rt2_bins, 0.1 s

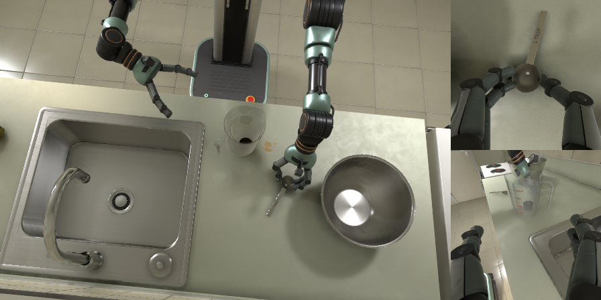R 548 -142 301, 38 86 -34, 92 -40 0, 126, tips 0 -75 145, 12 74 146, -12 73 147. L 753 209 193, 44 -11 -89, -24 -97 0, 32, tips 0 27 145, 12 -24 146, -12 -22 146. Camera 1047 2 1284, -32 1 -95, -9 100 4

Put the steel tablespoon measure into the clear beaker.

0 128 128 128 128 128 128 0 128 128 128 128 128 128 128 128 128 128 128 128 128 128 128 224 128 129 129 128 127 128 128 128 128
